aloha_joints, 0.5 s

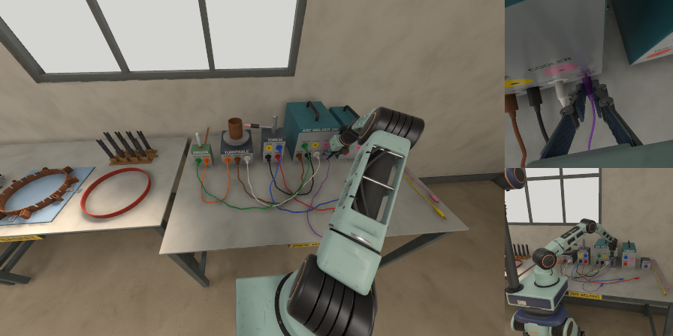R joints 37 61 7 63 13 37 -43, 680 -348 845, 41 1 -91, -1 -100 -1, 14. Torso joints 344. Base. Head -4 46. Camera 0 129 1481, 69 -5 -72, -7 -100 0
[0.642, 1.057, 0.122, 1.108, 0.221, 0.643, -0.747, 0.10, 0.344, 0.000, 0.000, 0.000, -0.071, 0.802]

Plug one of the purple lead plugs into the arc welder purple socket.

[0.638, 1.084, 0.147, 1.071, 0.234, 0.602, -0.757, 0.00, 0.344, 0.000, 0.000, 0.000, -0.068, 0.801]
